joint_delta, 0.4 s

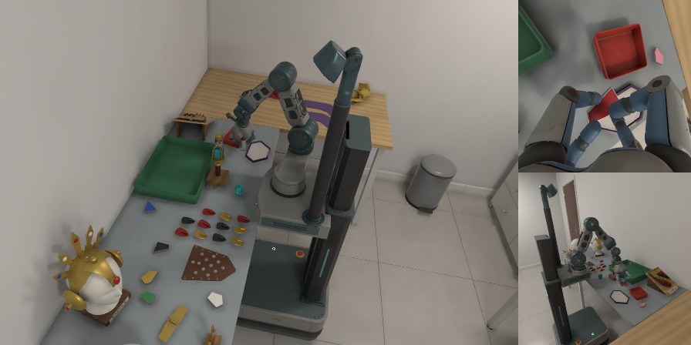R joints 99 -86 20 130 20 22 142, 328 -344 845, 4 -34 -94, -96 -27 6, 28, tips 0 -21 156, 21 0 125, 0 26 161, -21 0 125. Torso joints 572. Base. Camera 62 1210 2034, 8 -75 -66, -98 -17 8

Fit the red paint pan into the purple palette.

R550461553563522382644485t500505498i500500500m500490497r500500500 T501 B500500500
